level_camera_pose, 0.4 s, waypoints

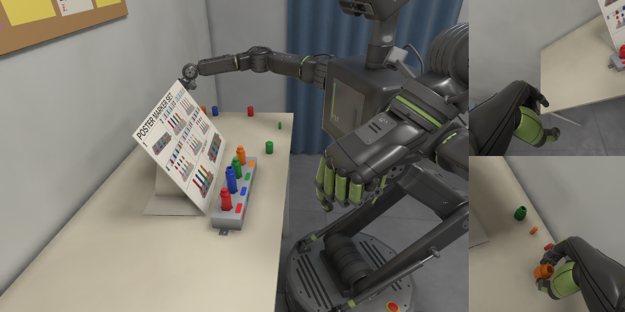R -305 554 1198, 0 100 0, -94 0 -34, 21, tips 16 27 124, 23 65 125, 6 62 126, -10 40 63, -21 39 57. L 137 298 333, 1 100 0, 99 -1 12, 27, tips 15 -17 125, 15 -75 125, 6 -44 74, -10 -41 66, -21 -39 59. Base. Camera 599, -4 53 85, 100 8 0
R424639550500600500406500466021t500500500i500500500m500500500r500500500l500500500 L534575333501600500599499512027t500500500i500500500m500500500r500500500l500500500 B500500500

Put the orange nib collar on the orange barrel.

R447629547499600500415500447006t500516496i499493498m500490496r500500496l500500496 L535574334500600500599500512028i500499500l499499499
